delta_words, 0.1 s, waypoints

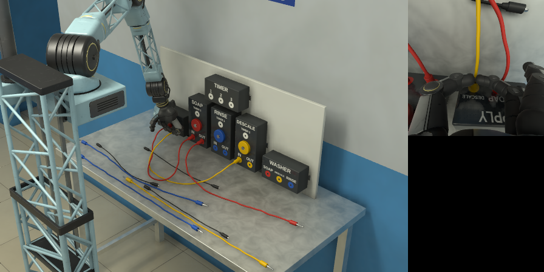R -151 1312 2423, 21 95 24, -76 0 65, 0, tips 0 -14 159, 30 106 170, 0 9 161, -30 107 170. Camera 1382, 0 48 88, 100 0 0

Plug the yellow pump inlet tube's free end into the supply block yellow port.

R right 2 up 2 away 3 ccw 1 open 1t500497497i500514490m500504496r500512492
